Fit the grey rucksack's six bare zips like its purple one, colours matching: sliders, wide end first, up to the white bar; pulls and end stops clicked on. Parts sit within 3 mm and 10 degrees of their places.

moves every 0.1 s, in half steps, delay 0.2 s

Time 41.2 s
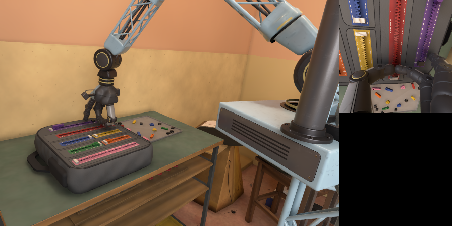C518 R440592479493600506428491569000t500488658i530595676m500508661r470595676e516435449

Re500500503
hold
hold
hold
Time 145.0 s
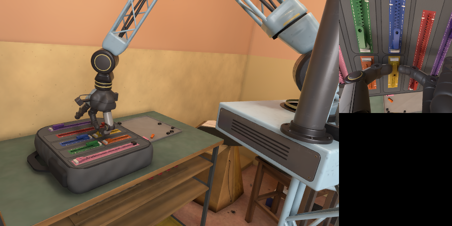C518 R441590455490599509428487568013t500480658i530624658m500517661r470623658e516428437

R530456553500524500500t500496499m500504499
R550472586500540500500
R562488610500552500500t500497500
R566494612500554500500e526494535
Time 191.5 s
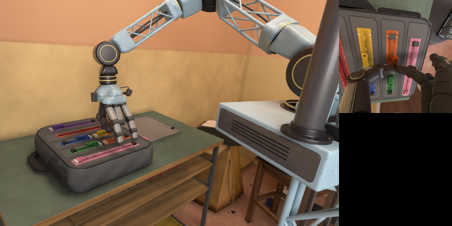C518 R456584442510599491572486432003t500485659i530596675m500511661r470597675e536451487

hold
hold
R495516504500498500500
R491530506502498501500
R491534506502498501500
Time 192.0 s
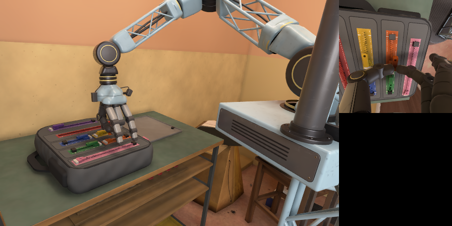C518 R456584442510599491572486432003t500485659i530596676m500511661r470596676e536451487

R496528502
R502528501
R502530501
R502530501
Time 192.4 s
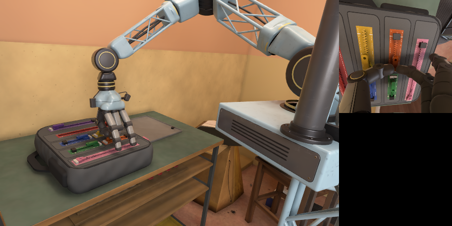C518 R454590443509599491573487433004t500485658i530596676m500512661r470595676e533455488

hold
Rt500521486i500499501r500499501
hold
R504524498
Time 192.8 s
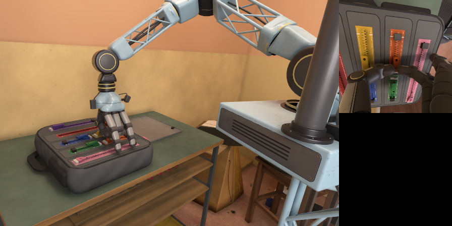C518 R454591443509599492573488433005t500486657i530595676m500514659r470595676e533455487

R504516498
R503508500
R503498500
R503492500
R503492500
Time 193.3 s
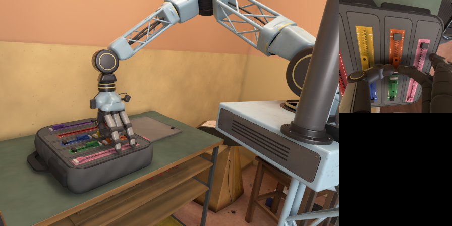C518 R454590443509599492573487433004t500485658i530595676m500513660r470595677e533455487

Rt500522483m500466473
hold
hold
Rt500512492m500481488
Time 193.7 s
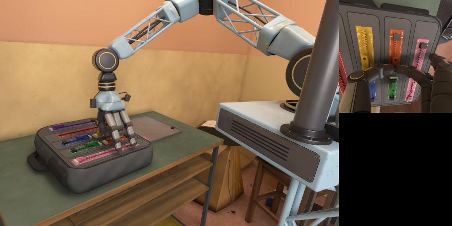C518 R454590443509599491573487433003t500485659i530595676m500511661r470595677e534454487

Rt500500499m500499500
Rt500499500m500501500
hold
Rt500498500
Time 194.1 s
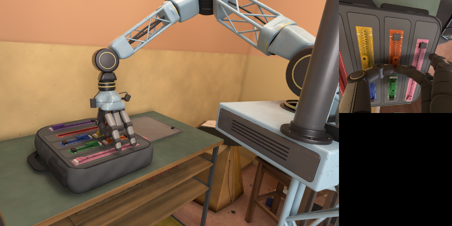C518 R454589443510599491573487433004t500484659i530595676m500511661r470595677e534454487

Rt500497500i500509496m500503500r500509496
Rt500496500i500517491m500505500r500517491
Ri500518489m500505499r500521487
Rt500499499i500515490m500503499r500518487
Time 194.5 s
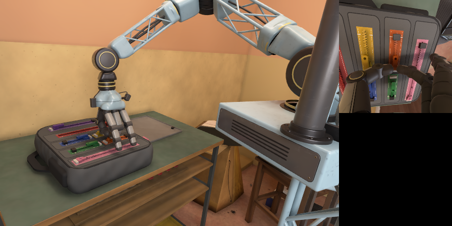C518 R454589443510599491573487433008t500482659i530600674m500513661r470599675e534454487

Ri500513490r500512490
Ri500511492r500509493
Ri500507494
hold
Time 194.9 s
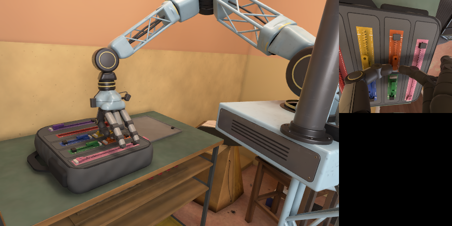C518 R454589443510599491573487433013t500481658i530621660m500517660r470622659e534454487

Ri500501499
Ri500504496
R502488501500502500500
R505466506500508500500r500500499
R516456525500530500500t500496500m500504500e540464507
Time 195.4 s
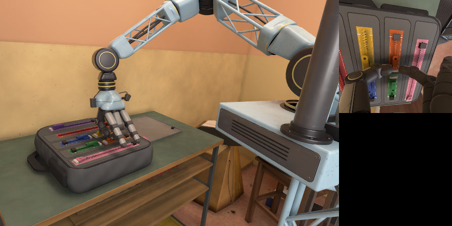C518 R454589443510599491573487433013t500481658i530622659m500517660r470624657e534453487

R535464554500566500500r500501499e560452513
R548480576499592502500e573446513
R555490584499604502500r500503497
R555496584499606502500r500504496
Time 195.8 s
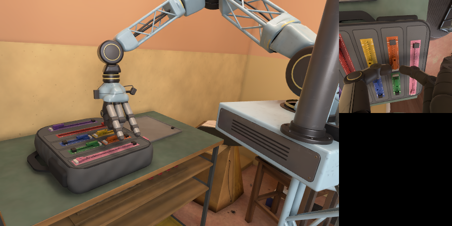C518 R458582448507599490555487418018t500478658i530622659m500520660r470621661e541447488

R555500584498606499500
R555500584498606499500
R554500584500604500500
R554498584502604501500
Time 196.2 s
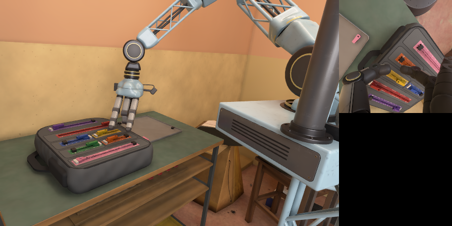C518 R470581467497599487474487404021t500477657i530622659m500521660r470621660e557432486

R554498584500604500500
R555498584500606500500
R554498581500606500500
R553498580502604501500
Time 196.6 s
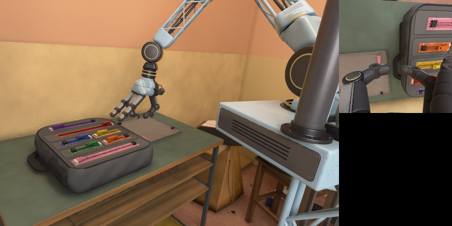C518 R480581482489599492421486441021t500477658i530622659m500521660r470621660e562424481

R551498581502604501500
R551500581500604500500
R551498581500606500500
R551498581501606498500
